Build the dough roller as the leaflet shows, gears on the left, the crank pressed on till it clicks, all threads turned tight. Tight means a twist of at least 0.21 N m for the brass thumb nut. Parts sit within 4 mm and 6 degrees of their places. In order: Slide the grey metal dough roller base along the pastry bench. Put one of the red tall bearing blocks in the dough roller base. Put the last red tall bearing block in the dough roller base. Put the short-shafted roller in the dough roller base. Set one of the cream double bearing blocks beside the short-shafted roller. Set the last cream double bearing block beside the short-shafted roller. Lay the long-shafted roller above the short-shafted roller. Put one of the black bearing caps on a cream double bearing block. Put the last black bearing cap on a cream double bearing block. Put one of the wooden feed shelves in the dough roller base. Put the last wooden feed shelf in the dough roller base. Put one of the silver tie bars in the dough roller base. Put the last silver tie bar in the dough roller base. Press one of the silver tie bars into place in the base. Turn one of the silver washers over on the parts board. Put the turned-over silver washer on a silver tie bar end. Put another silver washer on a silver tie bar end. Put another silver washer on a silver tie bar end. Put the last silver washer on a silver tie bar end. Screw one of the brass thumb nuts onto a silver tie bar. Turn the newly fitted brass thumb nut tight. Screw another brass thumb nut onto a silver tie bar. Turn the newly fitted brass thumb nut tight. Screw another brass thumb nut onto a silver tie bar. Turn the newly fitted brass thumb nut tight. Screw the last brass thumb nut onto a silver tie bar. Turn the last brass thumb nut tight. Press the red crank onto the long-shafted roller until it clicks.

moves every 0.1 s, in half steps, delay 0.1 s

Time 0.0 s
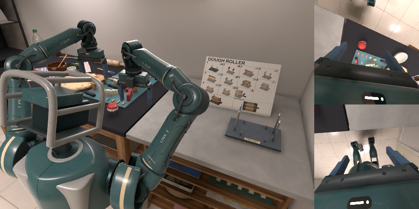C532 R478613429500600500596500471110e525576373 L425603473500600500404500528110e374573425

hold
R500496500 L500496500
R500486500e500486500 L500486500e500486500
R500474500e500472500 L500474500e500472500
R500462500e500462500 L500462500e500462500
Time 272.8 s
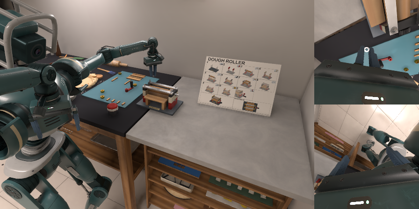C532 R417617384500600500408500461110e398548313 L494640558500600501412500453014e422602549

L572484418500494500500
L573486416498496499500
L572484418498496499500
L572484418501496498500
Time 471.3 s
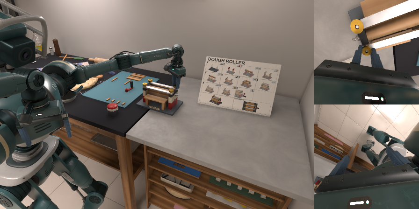C532 R413617375500600500408500461110e393548304 L527640520500600501448499585026e454598513

L500500500500498500510
hold
hold
L500500500
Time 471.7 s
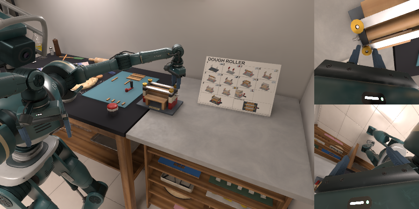C532 R413617375500600500408500461110e393548304 L527640519500600501448499585036e454598513

L500500500500476500500
L500500500500436500500
L500502500500406500500
L500502500500396500500
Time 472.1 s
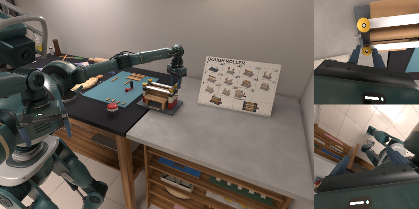C532 R413617375500600500408500461110e393548304 L527640519500600501424499565036e454598512

L500500500500396500500
L500500500500396500500
L500500500500396500500
L500500500500394500500
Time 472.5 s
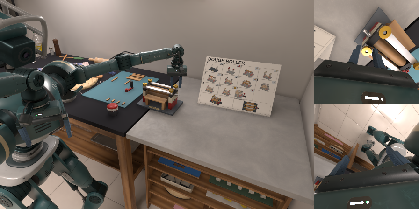C532 R413617375500600500408500461110e393548304 L527641520499600501400499492036e454599512

L500500500500396500500
L500500500500396500500
L500500500501394498500
L500500500501394498500
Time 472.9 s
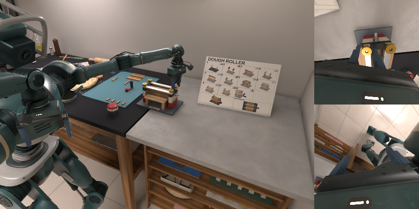C532 R413617375500600500408500461110e393548304 L527641520499600500436500423036e454599512

L500500500500420500500
L500500500500460500500
hold
L500500500500500500500
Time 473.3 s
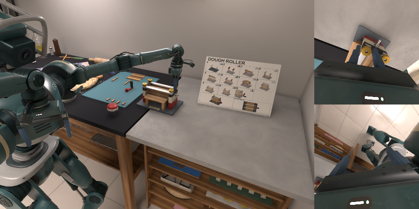C532 R413617375500600500408500461110e393548304 L527641519500600500477500403036e454600512

hold
hold
L500500500500500500464
hold
hold
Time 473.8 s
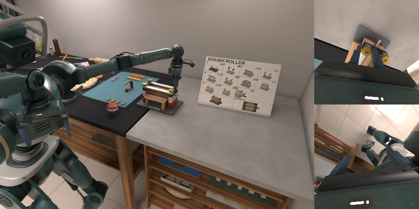C532 R413617375500600500408500461110e393548304 L527641519500600500477500403028e454600512

hold
hold
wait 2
L500500500500504500500
L500500500500530500500
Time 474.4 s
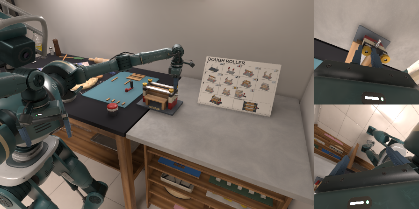C532 R413617375500600500408500461110e393548304 L527641520500600500476500403026e454600512

L500500500500554500500
L500500500500542500500
L500500500500520500500
hold
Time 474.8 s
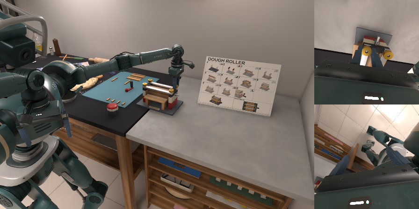C532 R413617375500600500408500461110e393548304 L527641519500600500453500412026e454599512

hold
hold
L500500500500508500500
L500500500500534500500
L500500500500556500500
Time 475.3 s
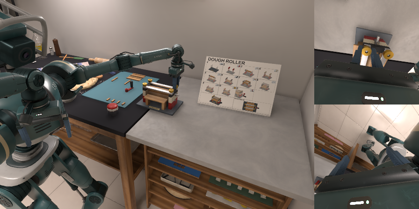C532 R413617375500600500408500461110e393548304 L527641519500600500451500413026e454599512

L500500500500542500500
L500500500500518500500
hold
hold
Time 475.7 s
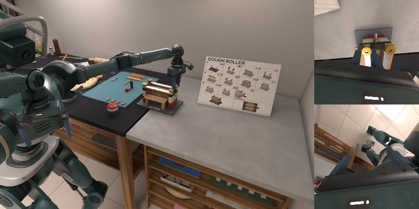C532 R413617375500600500408500461110e393548304 L527641519500600500429500429027e454599512

L500500500500500500515
hold
hold
hold
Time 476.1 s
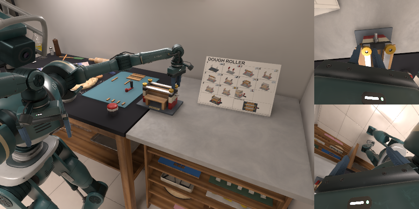C532 R413617375500600500408500461110e393548304 L527641519500600500429500429038e454599512

hold
hold
L500480500
L500458500
L505450491497498494500
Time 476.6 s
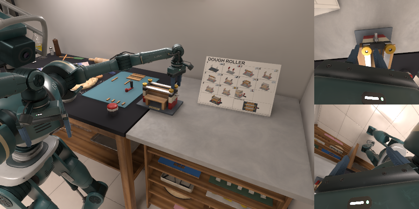C532 R413617375500600500408500461110e393548304 L527640519500600500429500429042e454599512

L510460482492494486500
L515478476486492479500
L522494468484490475500
L523502467483488473500
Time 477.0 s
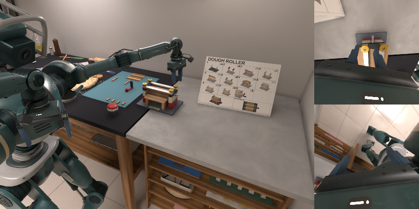C532 R413617375500600500408500461110e393548304 L529631516509599495432502427042e452597514

L522500464481486472500
L522498464479486471500
L522498464479488471500
L522500464482488470500
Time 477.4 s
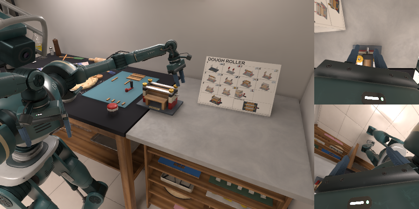C532 R413617375500600500408500461110e393548304 L534631508531594484440506420042e446602522

L521498466482488470500
L523496467481488472500
L522496468481488472500e472508521
L520498468481488472500
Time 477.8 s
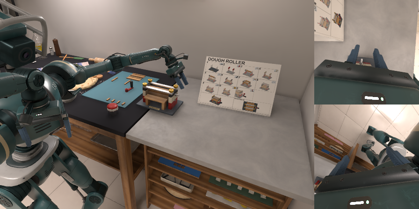C532 R413617375500600500408500461110e393548304 L539630501552582475449506414042e440606527

L520496468481488472500
L523496467482488470500
L522496468482488470500
L518496471482490474500
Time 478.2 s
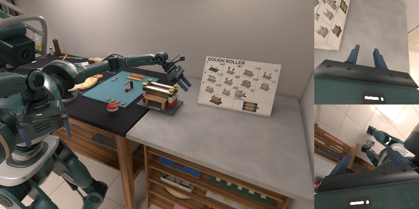C532 R413617375500600500408500461110e393548304 L544630494571565471459504409042e434608531

L513494475485490478500
L510496481489492483500
L508498486493496487500
hold
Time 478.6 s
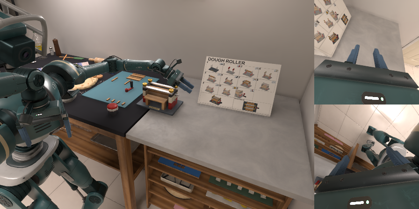C532 R413617375500600500408500461110e393548304 L547629488582548470466500406042e432611532

hold
hold
B500499501
B502497505
B504495510
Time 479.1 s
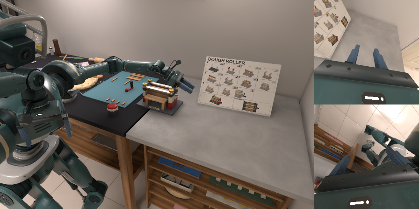C532 R413617375500600500408500461110e393548304 L547629487584546470467500406042e432611532

B506492515
B508488520
B511485526
B513483530
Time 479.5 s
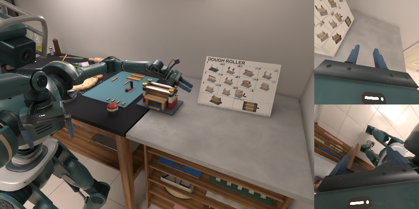C532 R417617373500600500410500457110e400547301 L546629491585546474471500404042e429611531

B514481535
B516478539
B518476543
B520474548
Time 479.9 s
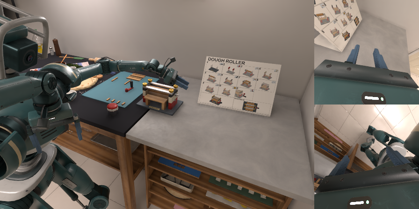C532 R425617369500600500415500448110e416547296 L541628500587546483481500402042e421611527

B521471552
B523470554
B524468557
B526467561
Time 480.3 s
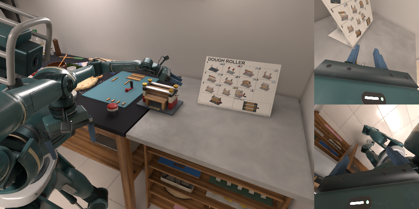C532 R439617364500600500424500436110e441548291 L533628512589546497496500400042e410611521

B527466563
B528464566
B528463567
B529463567
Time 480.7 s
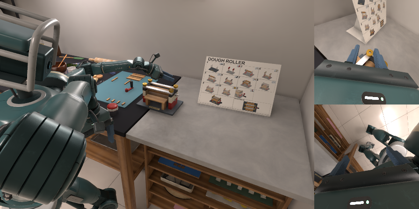C532 R456617362500600500437500422110e473547291 L521628525588546514515500401042e398611510

B530463569
B530462570
B529462570
B529463569
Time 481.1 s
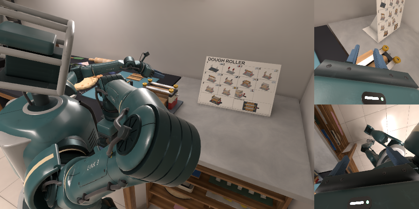C532 R476617364500600500455500411110e506548297 L505629537583546532535500407042e388611496

B529463569
B529463567
B528464565
B527465564
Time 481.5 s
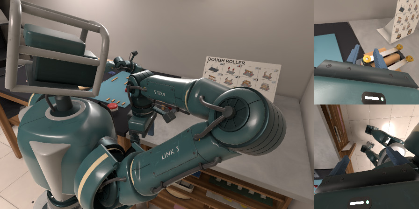C532 R494617369500600500474500403110e537548310 L487629544575546548554500416042e381611481

B526466562
B525467560
B523470555
B522472552
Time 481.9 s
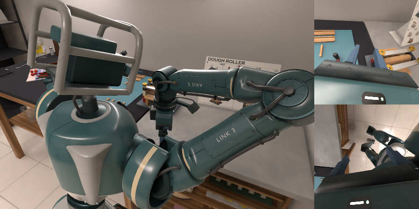C532 R509617377500600500493500400110e563548327 L470628548565546561569500427042e377611466

B520473548
B519475545
B517477541
B514480535
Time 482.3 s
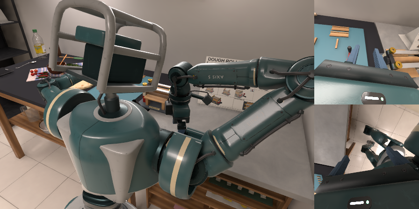C532 R520617385500600500508500400110e581548344 L455628548555546570579500439042e377611453

B512483531
B511486526
B509488522
B507490517
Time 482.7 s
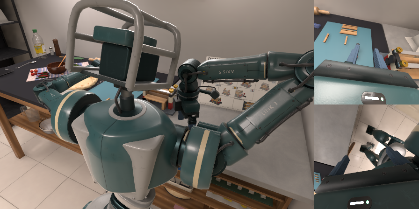C532 R526617392500600500517500402110e591548357 L446628547548546575584500446042e377611445

B504493511
B502497506
hold
hold
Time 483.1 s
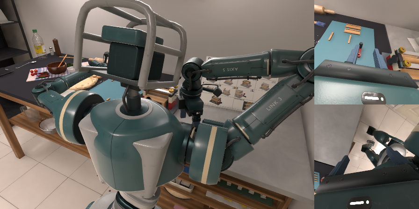C532 R529617394500600500521500402110e595548362 L443628547545546577586500450042e377611442

hold
hold
L507504524500500500492
L512508550
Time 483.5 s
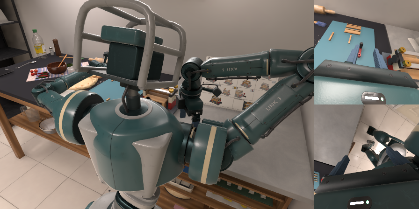C532 R529617394500600500521500402110e594548362 L443628547545546577586500450042e377611442

L517512561500502500500
L515514560
L513526552
L510540540
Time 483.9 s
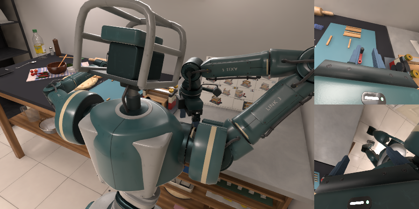C532 R529617394500600500521500402110e595547362 L446631559546546576586500449034e387614451

L505560523
L501574507
L500580500
L500580500
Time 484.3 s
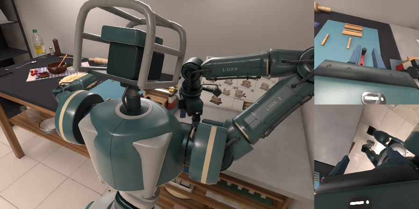C532 R529617394500600500521500402110e595547362 L447643564545546576586500449034e393619454

L500576500
L500574500
L499560502
L500544500
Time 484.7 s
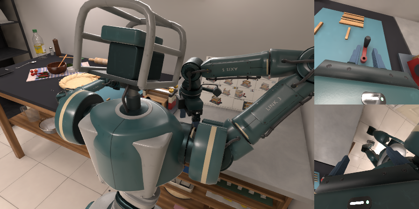C532 R529617394500600500521500402110e595548362 L447660564545546576586500449034e395625453

L498534499
L500524500
L500516500
hold
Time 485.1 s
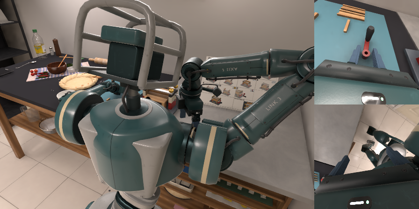C532 R529617394500600500521500402110e595548362 L447668564545546577586500449034e397629453

hold
hold
L500498500500500500466
hold
L500500500
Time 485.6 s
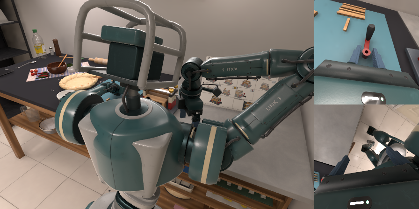C532 R529617394500600500521500402110e595548362 L447668564545546577586500449029e398629453

hold
hold
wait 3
L500478500
L500454500
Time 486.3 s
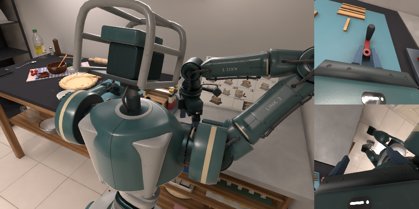C532 R529617394500600500521500402110e595548362 L447668564545546577586500449021e397629453

L500432500
L500420500
L500406500
L501398498
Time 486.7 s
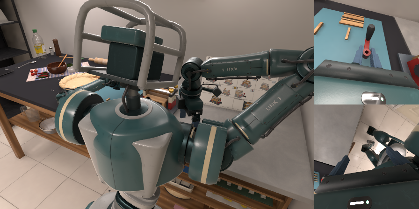C532 R529617394500600500521500402110e595548362 L447655564545546577586500449021e394623453

L507392495503502504500
L518400487504502509500e491454504
L537424477506504519500
L556454464509506530500
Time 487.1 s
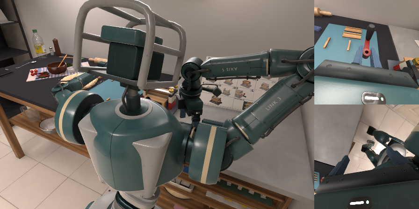C532 R529617394500600500521500402110e595548362 L449635564545546577586502448021e392614454

L563478459510508533500
L566490458511508533500
L566496458510508535500
L566494458509508534500
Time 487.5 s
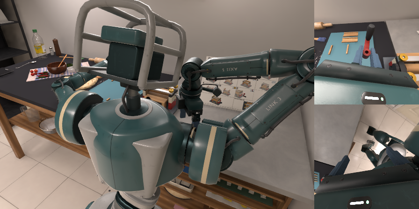C532 R529617394500600500521500402110e595548362 L462626555537550578579527445021e393610456

L567494457507508533500
L565494456506508535500
L565494456506510535500
L566494458506510535500
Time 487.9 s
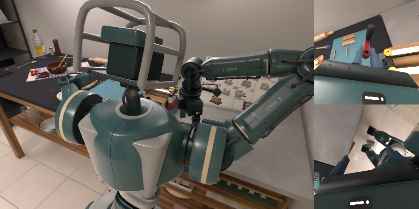C532 R529617394500600500521500402110e595548362 L476625545528554579565550443021e400608459

L567494457505510537500
L564494457504508534500
L567494457503510536500e562472520
L564494457502510535500
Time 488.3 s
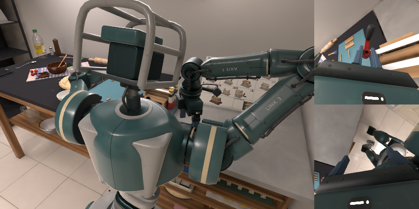C532 R529617394500600500521500402110e594548362 L490624536519557580546567441021e412605464

L564494457502510535500
L564496457502510535500
L565494456500512534500
L565492456500512534500
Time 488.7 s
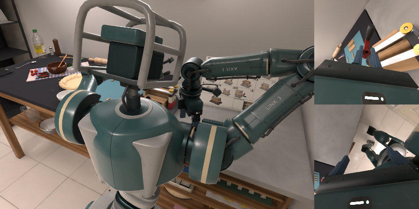C532 R529617394500600500521500402110e594547362 L504623527509560580521577440021e427599467

L564492457500510534500
L567494457497512535500
L564494457495512534500
L564494457495512534500
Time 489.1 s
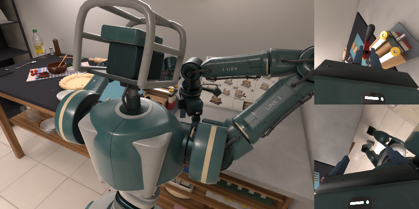C532 R529617394500600500521500402110e594547362 L517621518501561579499579439021e444593466

L560494460496510532500
L551496464497510526500
L538498473498508520500
L521502486499504511500
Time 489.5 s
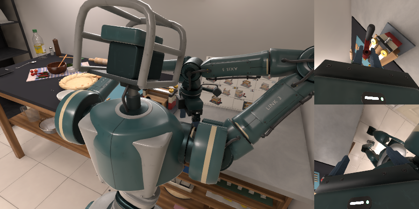C532 R529617394500600500521500402110e594547362 L532620508492563577472573437021e461589461

L510502494499502506500
hold
L501500498
hold
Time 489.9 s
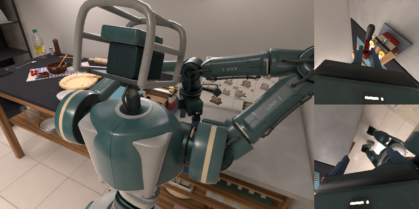C532 R529617394500600500521500402110e594547362 L534620506489563577466571438021e465589459

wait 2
L512516507501498498500
L523536512501496498500
L518556510
L507568504500500500500
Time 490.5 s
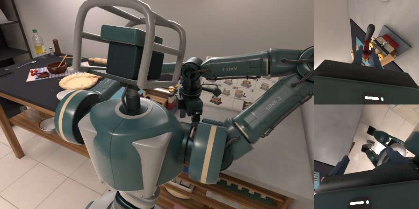C532 R528617394500600500521500402110e595547362 L537624507489563577468571437021e468591458

L497574501
L497574501
L497568501
L499560502
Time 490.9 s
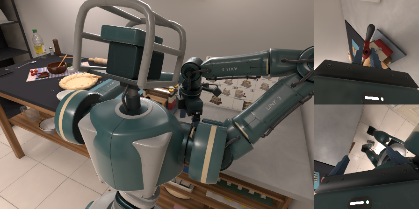C532 R529617394500600500521500402110e595547362 L537640508488563577468571437021e469599459

L499546502
L500530500
L499514497
hold
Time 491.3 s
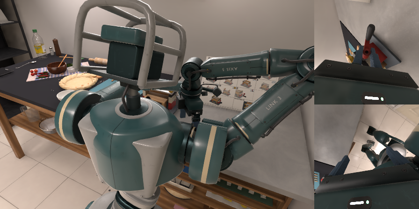C532 R529617394500600500521500402110e595547362 L537650508489563577468571437021e469604458

hold
hold
L493500505
L486500508
